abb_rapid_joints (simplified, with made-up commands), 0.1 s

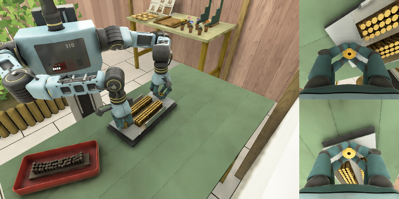R joints 85 -18 -85 57 83 -93 -118, 432 163 55, 0 0 -100, -98 -21 0, 1, tips 19 -9 129, 19 8 129, -19 12 131, -19 -11 130. L joints -41 70 46 134 81 -103 119, 311 385 54, -1 0 -100, 1 -100 0, 0, tips 19 8 128, 19 -8 129, -19 -7 129, -19 8 129. Torso joints 643. Base. Camera 916 107 582, -72 26 -64, 36 93 -3
T_ROB_R: MoveAbsJ [85.4,-18.0,-84.8,56.9,82.6,-93.0,-117.5], v10, fine, tool0;
T_ROB_R: g_MoveTo 1.0;
T_ROB_R: Set_thumb [19.1,-8.7,129.3];
T_ROB_R: Set_index [18.6,8.5,128.9];
T_ROB_R: Set_middle [-18.6,12.2,130.6];
T_ROB_R: Set_ring [-18.6,-10.7,129.6];
T_ROB_L: MoveAbsJ [-40.9,70.0,46.4,133.8,81.3,-103.3,119.2], v10, fine, tool0;
T_ROB_L: g_MoveTo 0.0;
T_ROB_L: Set_thumb [19.4,8.0,128.3];
T_ROB_L: Set_index [18.6,-7.8,129.3];
T_ROB_L: Set_middle [-18.6,-7.1,128.6];
T_ROB_L: Set_ring [-18.6,8.2,129.2];
Set_torso [642.9];
Set_base [0.0,0.0,0.0];

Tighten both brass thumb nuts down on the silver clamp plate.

T_ROB_R: MoveAbsJ [84.3,-18.3,-83.4,56.4,80.8,-93.9,-82.0], v60, fine, tool0;
T_ROB_R: g_MoveTo 0.0;
T_ROB_R: Set_thumb [18.1,-5.7,128.3];
T_ROB_R: Set_index [18.6,3.0,126.9];
T_ROB_R: Set_middle [-18.6,1.7,126.7];
T_ROB_R: Set_ring [-18.6,-2.7,126.6];
T_ROB_L: MoveAbsJ [-41.5,70.3,46.9,133.8,81.4,-102.9,82.9], v30, fine, tool0;
T_ROB_L: Set_thumb [18.8,3.0,126.2];
T_ROB_L: Set_index [18.6,5.9,122.7];
T_ROB_L: Set_middle [-18.6,4.9,123.5];
T_ROB_L: Set_ring [-18.6,-5.5,122.8];
Set_torso [643.8];
